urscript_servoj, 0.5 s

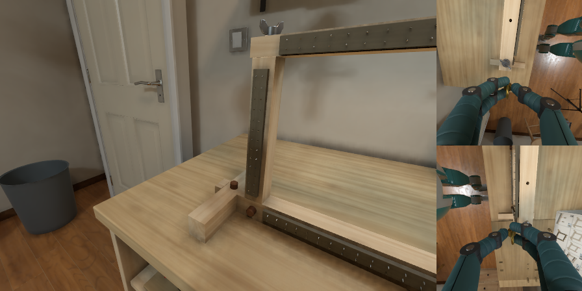R joints 121 58 -71 95 116 -104 68, 431 -116 379, 1 0 -100, 100 1 1, 2, tips 0 -10 146, 12 9 147, -12 11 147. L joints 123 65 -75 87 115 -107 57, 465 195 405, 2 0 -100, -100 -5 -2, 2, tips 0 11 145, 12 -8 146, -12 -9 146. Torso joints 467. Base. Head 35 20. Camera 183 55 256, 77 54 -34, 58 -82 0
servoj([2.1168, 1.0108, -1.2389, 1.6588, 2.0310, -1.8110, 1.1803]) # right
rq_move(250) # right
set_thumb([0.000, -0.010, 0.146]) # right
set_index([0.012, 0.009, 0.147]) # right
set_middle([-0.012, 0.011, 0.147]) # right
servoj([2.1452, 1.1351, -1.3043, 1.5226, 2.0123, -1.8700, 0.9872]) # left
rq_move(250) # left
set_thumb([0.000, 0.011, 0.145]) # left
set_index([0.012, -0.008, 0.146]) # left
set_middle([-0.012, -0.009, 0.146]) # left
set_torso([0.467])
set_base([0.000, 0.000, 0.0000])
set_head([0.6132, 0.3517])

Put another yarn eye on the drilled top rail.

servoj([2.1154, 1.0148, -1.2383, 1.6608, 2.0312, -1.8109, 1.1784]) # right
rq_move(255) # right
set_thumb([0.000, -0.003, 0.142]) # right
set_index([0.012, 0.004, 0.145]) # right
set_middle([-0.012, 0.005, 0.145]) # right
servoj([2.1459, 1.1309, -1.3046, 1.5214, 2.0119, -1.8695, 0.9899]) # left
rq_move(255) # left
set_thumb([0.000, 0.004, 0.142]) # left
set_index([0.012, -0.003, 0.144]) # left
set_middle([-0.012, -0.002, 0.143]) # left
set_base([0.002, 0.033, -0.0223])
